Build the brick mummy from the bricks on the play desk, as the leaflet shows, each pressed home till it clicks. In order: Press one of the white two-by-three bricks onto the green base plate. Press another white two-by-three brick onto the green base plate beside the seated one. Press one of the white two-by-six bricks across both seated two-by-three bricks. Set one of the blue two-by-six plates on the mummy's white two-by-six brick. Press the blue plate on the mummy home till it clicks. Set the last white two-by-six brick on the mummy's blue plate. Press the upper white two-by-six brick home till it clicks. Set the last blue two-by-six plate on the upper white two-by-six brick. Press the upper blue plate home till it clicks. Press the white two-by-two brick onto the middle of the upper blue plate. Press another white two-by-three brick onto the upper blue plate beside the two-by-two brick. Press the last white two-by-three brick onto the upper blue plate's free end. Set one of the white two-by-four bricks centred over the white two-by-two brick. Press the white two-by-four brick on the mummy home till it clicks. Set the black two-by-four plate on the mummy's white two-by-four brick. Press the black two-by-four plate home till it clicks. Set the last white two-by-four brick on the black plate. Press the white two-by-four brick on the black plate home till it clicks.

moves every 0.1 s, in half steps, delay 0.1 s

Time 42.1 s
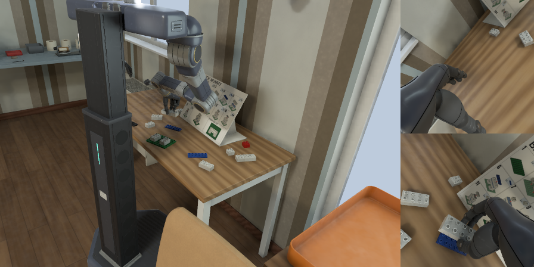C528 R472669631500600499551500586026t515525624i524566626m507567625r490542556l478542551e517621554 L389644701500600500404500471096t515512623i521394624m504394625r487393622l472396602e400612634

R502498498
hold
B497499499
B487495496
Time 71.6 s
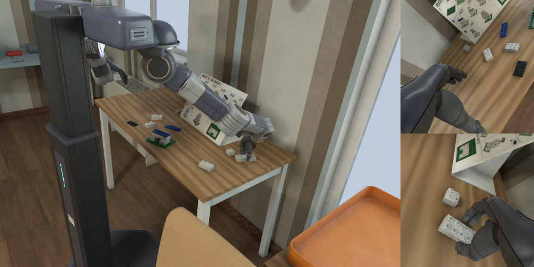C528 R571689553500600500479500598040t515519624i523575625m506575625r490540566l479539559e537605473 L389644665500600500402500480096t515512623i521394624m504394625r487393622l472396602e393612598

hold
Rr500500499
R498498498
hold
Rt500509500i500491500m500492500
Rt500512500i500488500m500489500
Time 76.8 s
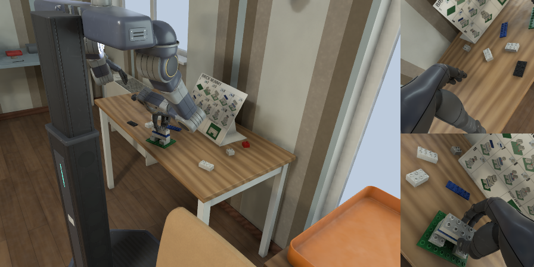C528 R464675588500600501556499583026t515527624i524568625m506568625r490543556l478542551e503621506 L389644665500600500402500480096t515512623i521394624m504394625r487393622l472396602e393612598

R502506496
hold
R502502496
hold
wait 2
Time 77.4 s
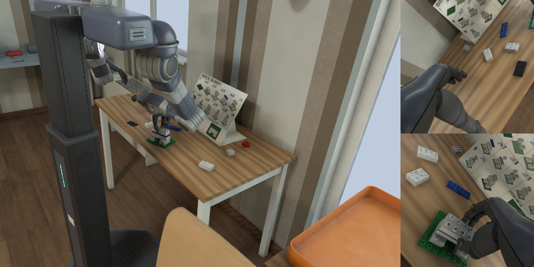C528 R464676588500600501556499583026t515527624i524568625m506568624r490543556l478542551e502622506 L389644665500600500402500480096t515512623i521394624m504394625r487393622l472396602e393612598

R502500496
R504500496
R504500496500502500500
R502500498
R502500498
hold
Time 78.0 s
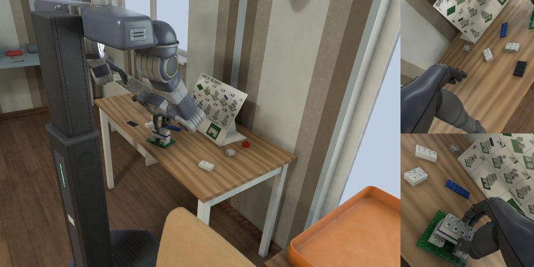C528 R465676588500600501556499583026t515527624i524568625m506568624r490543556l478542551e503622506 L389644665500600500402500480096t515512623i521394624m504394625r487393622l472396602e393612598

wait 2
R500506496t504530489i497483495m500485495
R500512496t504533487i497482494m500484494
R500516494t504534487i498481494m500484494
R500522492t504534486m499484494
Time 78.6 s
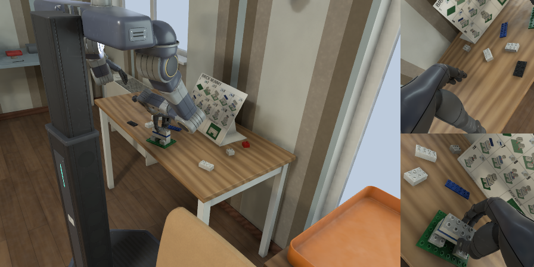C528 R465676588500600502556499583025t515527624i523567625m507568624r490543556l478542551e503622505 L389644665500600500402500480096t515512623i521394624m504394625r487393622l472396602e393612598

R500526492
R498530492i498482495
R498530492
hold
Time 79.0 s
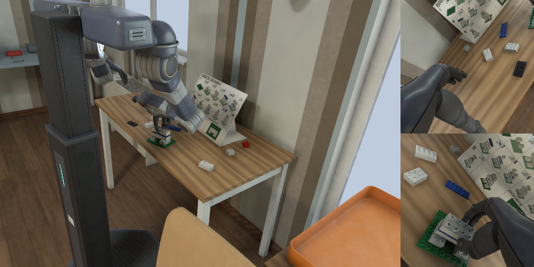C528 R465677588500600503556498583025t515527624i524567625m506567624r490543556l478542551e502622505 L389644665500600500402500480096t515512623i521394624m504394625r487393622l472396602e393612598

hold
R500524492t502518495i499491498m500492498
R500518494t500501500i500500501m500499500
R498512496t500499500i500502500m500501500
R498504496t500498500i500503500m500503500
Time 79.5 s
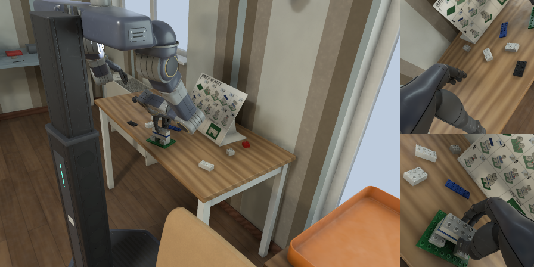C528 R465678588500600502556498583028t515526624i524569626m507568624r490543556l478542551e502622505 L389644665500600500402500480096t515512623i521394624m504394625r487393622l472396602e393612598

R498494496t500497500i500503499m500503500
R500492498
R500494498t500497500r500499501l500500501
R500494498r500498504l500499504
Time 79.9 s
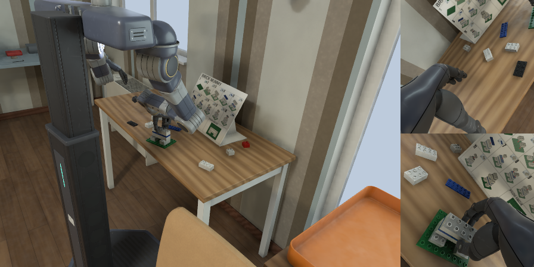C528 R465677588500600501556499583034t515523624i524572625m507572624r490543556l478542551e502622505 L389644665500600500402500480096t515512623i521394624m504394625r487393622l472396602e393612598

R500488498r500499503l501497504e506492508
R500480498m500501501r500498506l500499504
R502474500t500499501i499501501r500499504
R504476502r500500504l500500502
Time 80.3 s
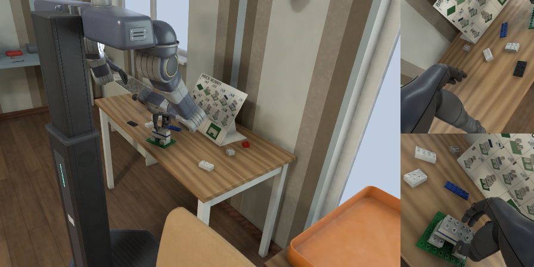C528 R465674588500600501556499583036t515521624i524572625m507572625r490541561l478540555e503621506 L389644665500600500402500480096t515512623i521394624m504394625r487393622l472396602e393612598

R509482513r500501503l501500502
R517490521r500500502
R519496523r500500502l500500502
R515498519r500499501
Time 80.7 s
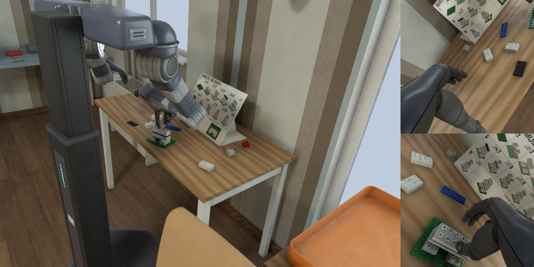C528 R467671592500600501556499583037t515520625i523573626m507573625r490541565l479540557e504620508 L389644665500600500402500480096t515512623i521394624m504394625r487393622l472396602e393612598

R507498510r500499501l500500501
hold
Rl501500501
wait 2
Rl500499500
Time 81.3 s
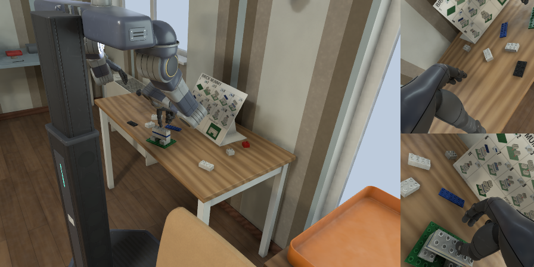C528 R469671594500600501556499583037t515520625i523573626m507573625r490540566l479540559e504619509 L389644665500600500402500480096t515512623i521394624m504394625r487393622l472396602e393612597

R502500496
hold
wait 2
R500506500
R502512500
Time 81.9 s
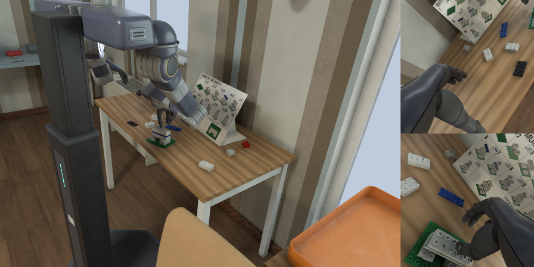C528 R469671594500600501556499583037t515520625i523573626m507573625r490540566l479539559e504619509 L389644665500600500402500480096t515512623i521394624m504394625r487393622l472396602e393612597

R502512498
R500512496
R500512496
R500518494
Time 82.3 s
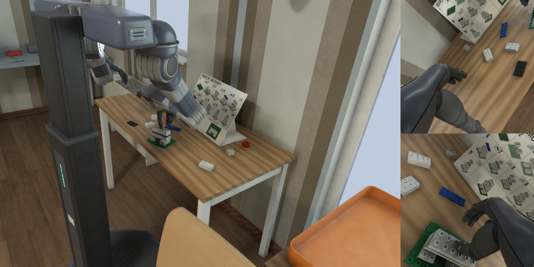C528 R469673594500600501556499583037t515520625i523573626m507573625r490540566l479539559e504619509 L389644665500600500402500480096t515512623i521394624m504394625r487393622l472396602e393612597

R500522494
R502528494t501500500
R502532492t501500500
R502536492
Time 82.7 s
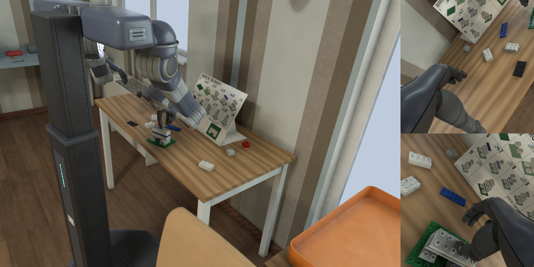C528 R469673594499600501556499583037t514521624i523573626m507573625r490540566l479539559e503619509 L389644665500600500402500480096t515512623i521394624m504394625r487393622l472396602e393612598

R503540490
R503544490t502500502
R503546490e496506496
R503550490
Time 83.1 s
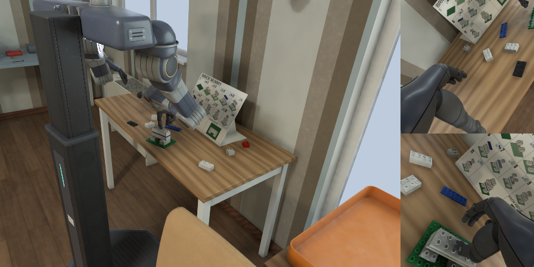C528 R469674594498600501556500583037t514521623i523573626m507573625r490540566l479539559e503619509 L389644665500600500402500480096t515512623i521394624m504394625r487393622l472396602e393612598

R505552490t503499502
Rt504499502
hold
Rt504499503
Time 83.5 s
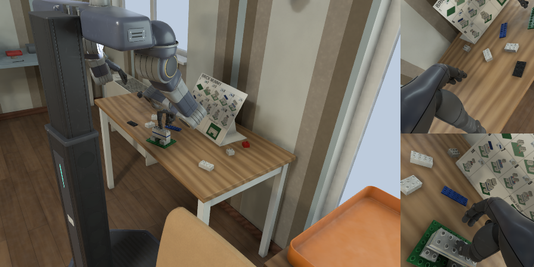C528 R469674594498600501556501583036t513521623i523573626m507573625r490540566l479539559e504619509 L389644664500600500402500480096t515512623i521394624m504394625r487393622l472396602e393612598

R505550490t505499503
R503540490
R500530492t505499502
R500520494
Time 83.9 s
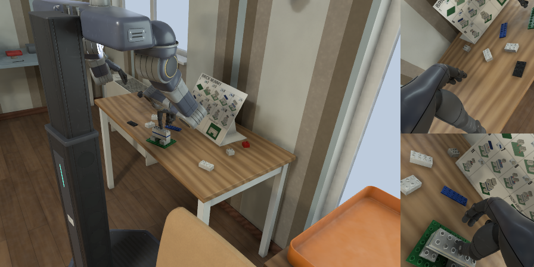C528 R469674594497600500556501583036t514522625i523573626m507573625r490540566l479539559e504619509 L389644665500600500402500480096t515512623i521394624m504394625r487393622l472396602e393612598

R498510494
R498504496t504498501
R496498496t504498500
R496492496
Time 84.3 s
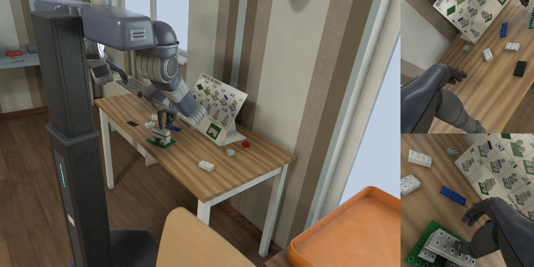C528 R469674594499600500556501583037t515520626i523573626m507573625r490540566l479539559e504619509 L389644665500600500402500480096t515512623i521394624m504394625r487393622l472396602e393612598

R498486496
R500482496t499501499
R502478498t497501499
R500474498t496501499
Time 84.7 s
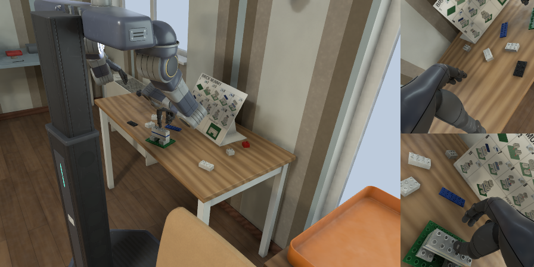C528 R469671594500600501556499583038t519519625i523573626m507573625r490540566l479539559e504619509 L389644665500600500402500480096t515512623i521394624m504394625r487393622l472396602e393612598

R500474498
R500484498
hold
R500498496
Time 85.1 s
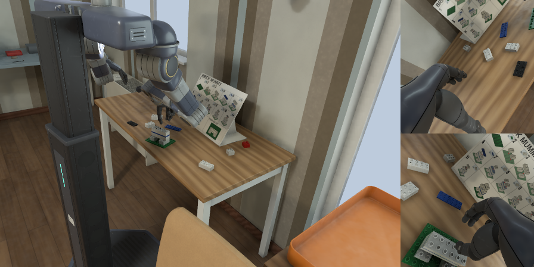C528 R469666594500600501556499583037t515520625i523573626m507573625r490540566l479539559e505618510 L389644665500600500402500480096t515512623i521394624m504394625r487393622l472396602e393612598

hold
hold
Rt500497501i500505501m499496498
Rt500487502i498516502m499483487
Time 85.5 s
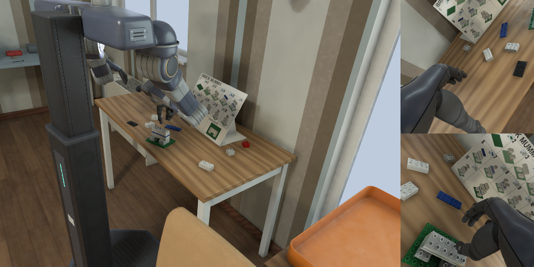C528 R469666594500600501556499583037t515520625i523573626m507573625r490540566l479539559e505618510 L389644665500600500402500480096t515512623i521394624m504394625r487393622l472396602e393612598

Rt500476501i496526500m499473469
Rt500473498i495526497m500476460
Rt500480496i494516496m501488467
Ri495507497
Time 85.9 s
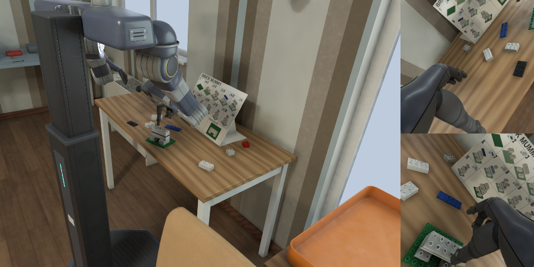C528 R469666594500600501556499583063t515495625i519602625m505544589r490540566l479539559e505618510 L389644665500600500402500480096t515512623i521394624m504394625r487393622l472396602e393612598

Rm500499493
Rm500501495
Ri500503499
hold
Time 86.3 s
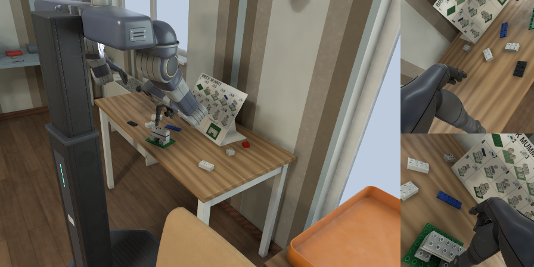C528 R469666594500600501556499583069t515488623i515602625m506543575r490540566l479539559e505618510 L389644665500600500402500480096t515512623i521394624m504394625r487393622l472396602e393612598

hold
hold
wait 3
R498478496500496500500t501513502i500493501e510490507
R498454494500490500500t501517500i500488501e515484509
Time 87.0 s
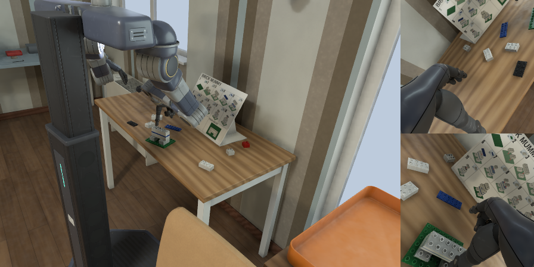C528 R469666594500600501556499583071t515488623i515604624m506544574r490540566l479539559e505618510 L389644665500600500402500480096t515512623i521394624m504394625r487393622l472396602e393612598

R498438494500486500500t500516497i500488500e519482509
R496436492498484500500t500512491
R496446494498486500500t500512484i500491489
R498462496498492500500t501510486i501488482
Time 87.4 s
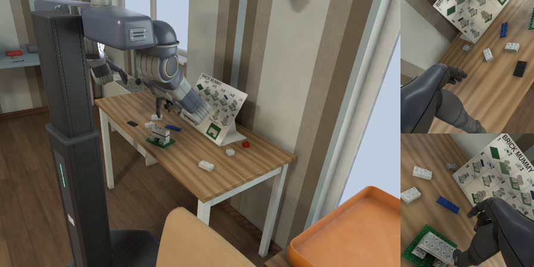C528 R468654593500600501548499588045t515507620i515590625m506544574r490540566l479539559e509615511 L389644665500600500402500480096t515512623i521394624m504394625r487393622l472396602e393612597

R500480496500496500500t500504492i501490484
Rt500502498i500500501
Rt500510497i500494502m500500498r500501498l500501498
Rt500502500i500498498m500499500r500501500l501500500
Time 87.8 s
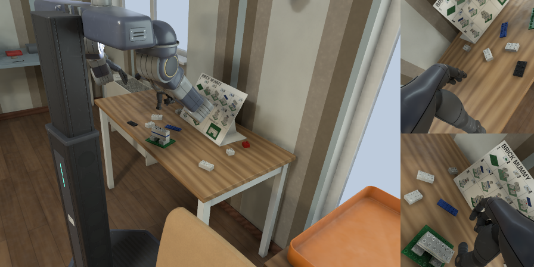C528 R468649593500600500545500590030t516516607i516578610m506544574r490540566l479539559e510613512 L389644665500600500402500480096t515512623i521394624m504394625r487393622l472396602e393612598

Rt500507499i501489492m500500498r500501498l501500499
Rt501511498i503487491m500500497r500500497l500500497 B500501499
Rt500498500i500501499m500500501r500500501l500500501 B501506495
Rt500492500i499508501 B504515486
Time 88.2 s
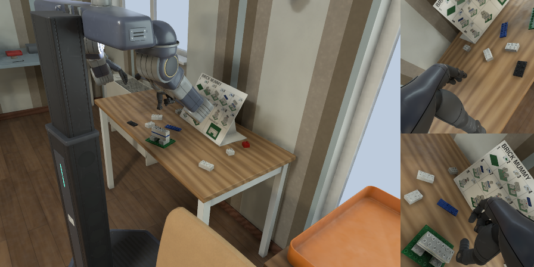C528 R468650593500600500545500589016t516525606i517568606m506544572r490541564l479539558e510613512 L389644665500600500402500480096t515512623i521394624m504394625r487393622l472396602e393612598

Rr500500502l500500502 B507526476
Rr500500501l500500501 B509535468
Rt500499500 B511543462
B513549456
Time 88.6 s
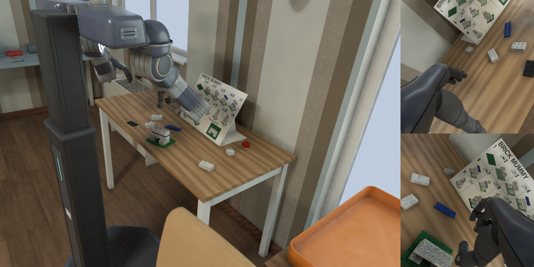C528 R469649598500600500550500586027t516517606i516576607m506543574r490541566l479539559e505613515 L396644676500600500401500486096t515512623i521394624m504394625r487393622l472396602e395612608

B515553452
B515554450
B515554450
R500498496 B515553452
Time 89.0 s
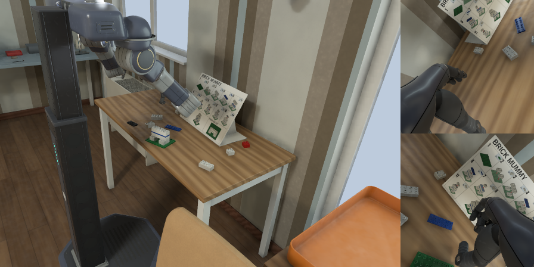C528 R472650612500600500562500578027t516517606i516576607m506543574r490540566l479539560e497613524 L410644699500600500400500501096t515512623i521394624m504394625r487393622l472396602e400612632

B514549455
B512543460
B509536467
B507527475
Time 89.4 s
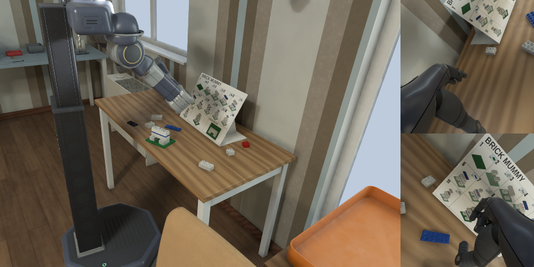C528 R478650624500600500572500569027t516517606i516576607m506543574r490540566l479539560e490613533 L429645719500600500401500515096t515512623i521394624m504394625r487393622l472396602e409612654

B504517484
B502507493
hold
hold
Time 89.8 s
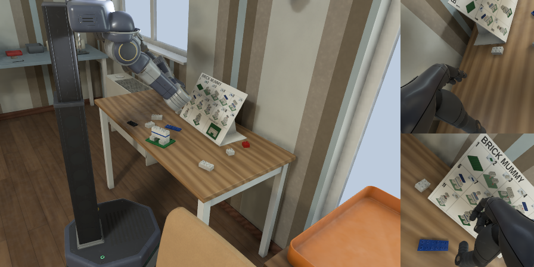C528 R480650628500600500576500565027t516517606i516576607m506543574r490540566l479539560e487614537 L436644726500600500402500520096t515512623i521394624m504394625r487393622l472396602e413612661

hold
hold
hold
hold
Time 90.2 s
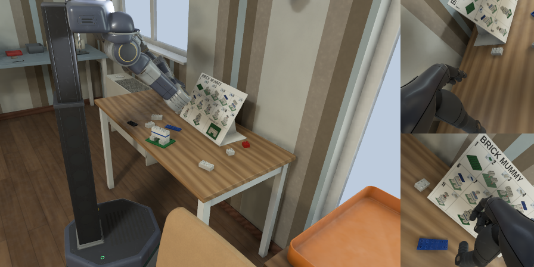C528 R480649627500600500576500565027t516517606i516576607m506543574r490540566l479539560e487613537 L436644725500600500402500520096t515512623i521394624m504394625r487393622l472396602e413612661

hold
hold
hold
R496518498500494500500
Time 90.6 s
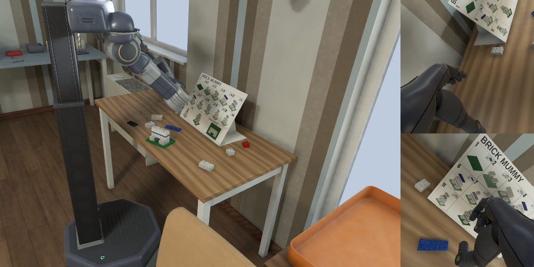C528 R480649628500600500576500565027t516517606i516576607m506543574r490540566l479539560e487613537 L436644725500600500402500520096t515512623i521394624m504394625r487393622l472396602e413612661

R492542498500488500500
R488568497500480500500
R486586497500470500500e490520469
R486596497502466500500e492518467
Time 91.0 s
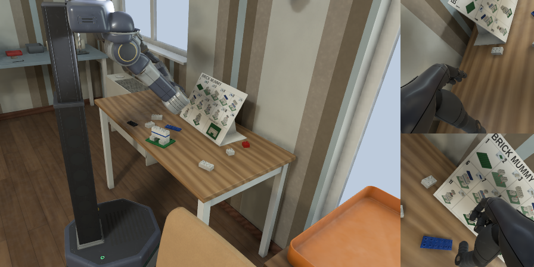C528 R479658628500600500570500572027t516517606i516576607m506543574r490540566l479539560e486616534 L436644725500600500402500520096t515512623i521394624m504394625r487393622l472396602e413612661

R486596497502466500500e492516473
R486586497500470500500e491512483
R488570497500476500500e492508492
R494554498502486500500e494504498
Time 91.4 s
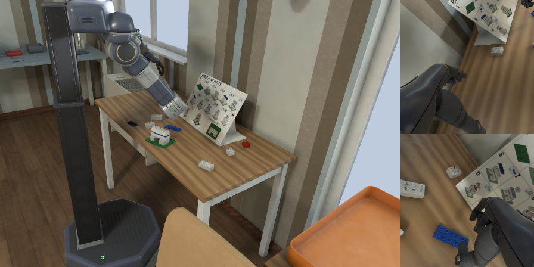C528 R476679628500600499550500587027t516517606i516576607m506543574r490540566l479539560e484620529 L436644725500600500402500520096t515512623i521394624m504394625r487393622l472396602e413612661

R498538498502494500500
R498518498
R498504498
R500498496500500500500
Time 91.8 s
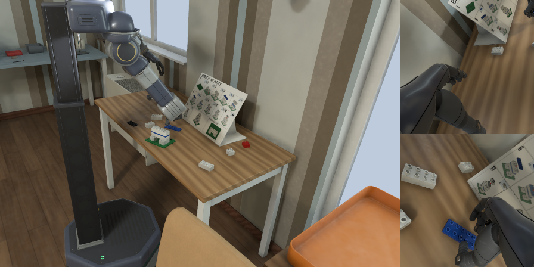C528 R475688628500600500544500590027t516517606i516576607m506543574r490540566l479539560e483621528 L436644725500600500402500520096t515512623i521394624m504394625r487393622l472396602e413612661

hold
hold
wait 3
R498498500
hold
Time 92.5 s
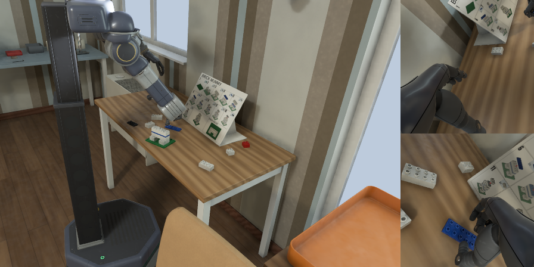C528 R475688628500600500544500590027t516517606i516576607m506543574r490540566l479539560e483621528 L436644725500600500402500520096t515512623i521394624m504394625r487393622l472396602e413612661

hold
hold
R504504496
R508508494
R510512495502502500500
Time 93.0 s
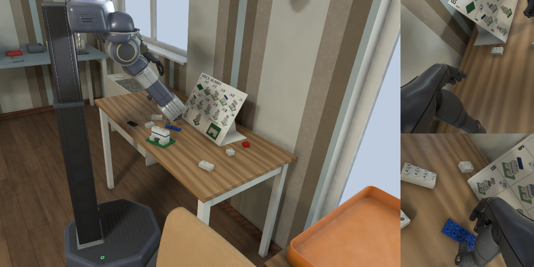C528 R476688628500600500544500590027t516517606i516576607m506543574r490540566l479539560e483621528 L436644725500600500402500520096t515512623i521394624m504394625r487393622l472396602e413612661

R508512494
R504518496
R502526496
R500522498
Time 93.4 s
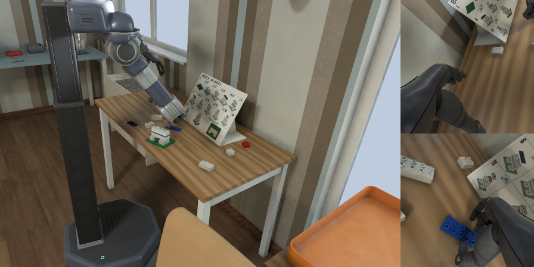C528 R477692627500600501545500589027t516517606i516576607m506543574r490540566l479539560e482621528 L436644725500600500402500520096t515512623i521394624m504394625r487393622l472396602e413612661

R498514498
R498506498
hold
hold
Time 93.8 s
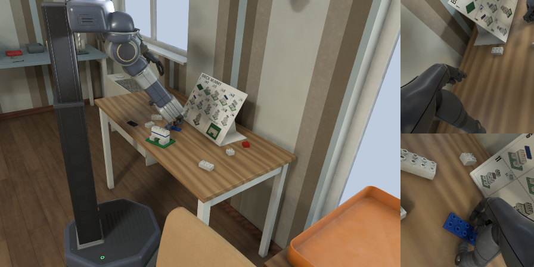C528 R478695627500600501545499589027t516517606i516576607m506543574r490540566l479539560e481622528 L436644725500600500402500520096t515512623i521394624m504394625r487393622l472396602e413612661

Rt500504500i500496501
Rt501512500i501489501
Ri501488500
Ri501495500
Rt499495500i500499499
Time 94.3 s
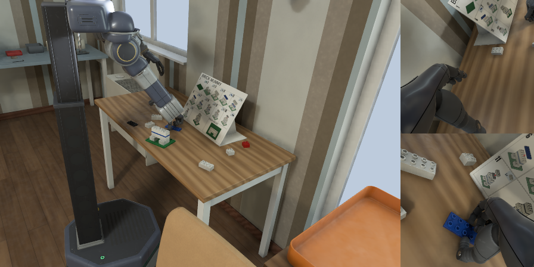C528 R478695627500600501545499589015t517525607i517568608m506543574r490540566l479539560e481622528 L436644725500600500402500520096t515512623i521394624m504394625r487393622l472396602e413612661

Rt500497499i501496498m500500499r500500499l500500499
Rt500500498i501493497m500500497r500500497l501500497
Rt501506498i502491497
Rm500500497r500500497l501501497
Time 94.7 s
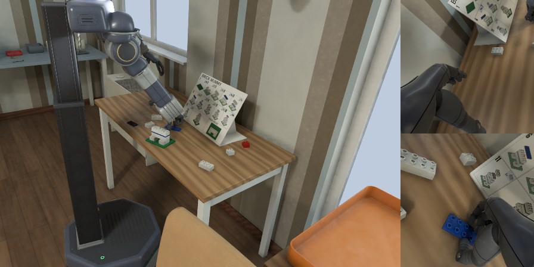C528 R478695627500600501545499589016t517523606i518565607m506543572r490540564l479539558e481622528 L436644725500600500402500520096t515512623i521394624m504394625r487393622l472396602e413612661

Rt500507498i501491497m500500497r500500497l501500497
Rm500500497
Rm500500497r500500497l500500498
Rt500506497m500500497r500500497l500500498
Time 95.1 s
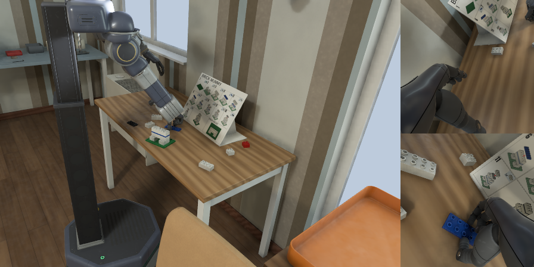C528 R477695627500600501545499590016t517524607i517566608m506543569r491540561l480539555e481622528 L436644725500600500402500520096t515512623i521394624m504394625r487393622l472396602e413612661

hold
Rm500500497r499501497l500501498
R500496498
R500474498
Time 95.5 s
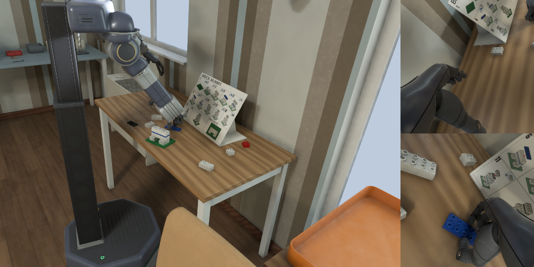C528 R477695627500600501545500590016t517524607i517566608m506544565r490541558l479540552e481622528 L436644725500600500402500520096t515512623i521394624m504394625r487393622l472396602e413612661

R496446492m500501498r500501499l500501499e517492489
R486428463500502500500e513500459
R474422428500506500500e498514430
R466426406500508500500m500501499r500502499l500501500e483522413
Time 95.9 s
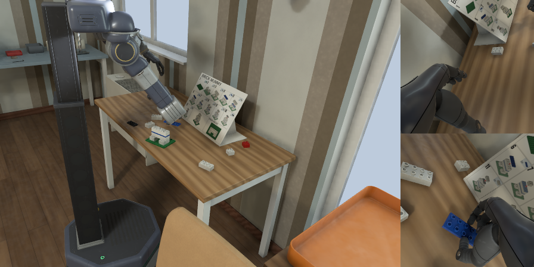C528 R476683622500600501546499589016t517524607i517566608m506544563r490542556l478541551e483622524 L436644725500600500402500520096t515512623i521394624m504394625r487393622l472396602e413612661

R462434396498508500500e475520410
R462438394498508500500e479510415
R464446398498508500500e491496423
R469482416498508502500e500488438
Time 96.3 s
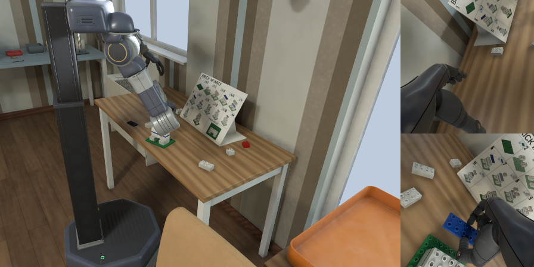C528 R468668600500600501551499586016t517524608i517566608m506545562r490543556l478542551e478625504 L436644725500600500402500520096t515512623i521394624m504394625r487393622l472396602e413612662

R478520441498506502500
R488540467
R497542488498502500500
R498526496
